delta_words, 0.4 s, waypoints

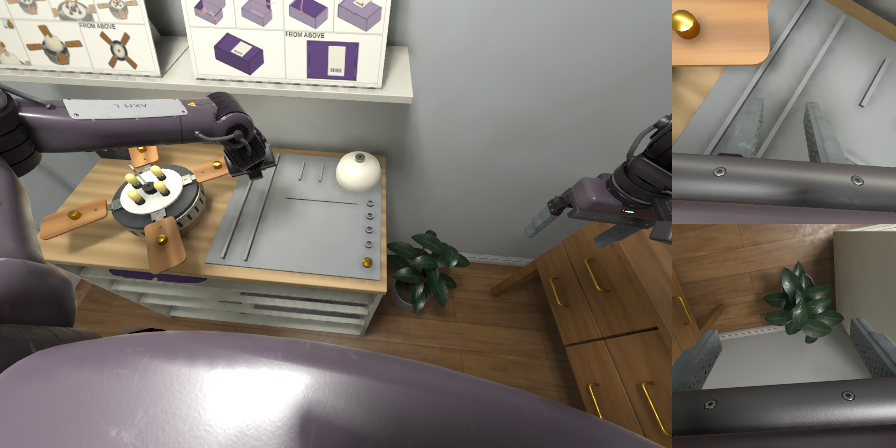R 419 406 238, 0 100 0, -98 0 18, 110. L -229 527 525, -21 81 55, 93 0 36, 34. Base. Head 10 57. Camera 1498, 0 84 54, 100 0 0

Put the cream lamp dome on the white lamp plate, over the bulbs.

R right 1 L right 144 down 29 away 26 tipaway 2 cw 12
